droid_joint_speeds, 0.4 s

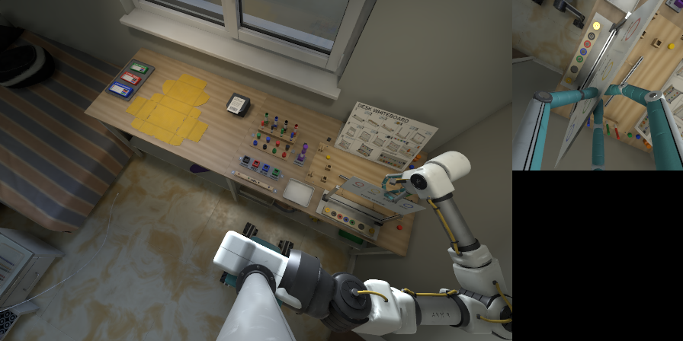R joints 63 72 -54 124 89 -100 51, 465 -354 377, 1 4 -100, 100 -3 1, 6, tips 0 -5 200, 10 7 200, -10 7 200. Torso joints 500. Base. Camera 26 12 1254, 33 16 -93, 42 -91 -1

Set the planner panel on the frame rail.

[-0.03, 0.00, -0.01, 0.00, -0.03, 0.03, 0.00, 0.97, 0.000, 0.000, 0.000, 0.000, 0.000, 0.000, 0.000, 0.000, 0.000, 0.000, 0.000, 0.000, 0.000]
